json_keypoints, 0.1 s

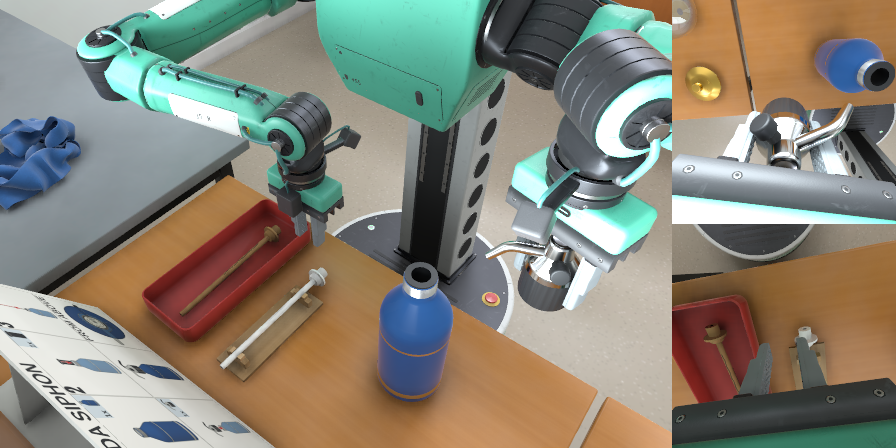R 413 65 96, -2 0 -100, -5 100 0, 28. L 429 433 296, 0 1 -100, -22 -97 -1, 51. Camera 814 512 722, -50 -49 -71, -67 74 -3
{"right": {"points": [414.6, 65.6, 216.5, 413.9, 41.6, 96.5, 411.6, 89.1, 96.5]}, "left": {"points": [429.4, 432.2, 416.0, 421.1, 398.2, 295.8, 437.1, 467.9, 296.2]}}

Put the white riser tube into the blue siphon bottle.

{"right": {"points": [416.4, 91.5, 207.6, 416.4, 68.4, 87.5, 414.1, 115.9, 87.8]}, "left": {"points": [429.2, 431.7, 416.7, 422.1, 402.6, 296.5, 435.9, 462.5, 296.9]}}
